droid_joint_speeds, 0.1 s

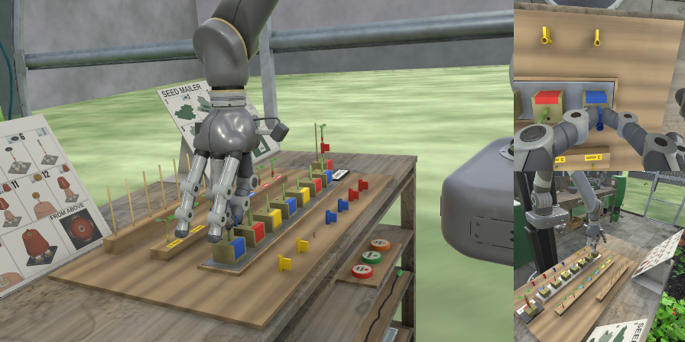R joints -2 24 10 118 -8 45 -103, 515 118 102, -2 11 -99, -16 98 11, 0, tips 0 -12 175, 30 97 176, 0 10 178, -30 97 176. Torso joints 813. Camera -17 679 381, 62 -74 -26, -78 -62 -8

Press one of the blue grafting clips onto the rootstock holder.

[0.00, 0.00, 0.00, 0.00, 0.00, 0.00, 0.00, 1.00, 0.000, -0.022, 0.000, 0.000, 0.000, 0.000, 0.000, 0.022, 0.001, 0.000, 0.000, 0.000, 0.000]
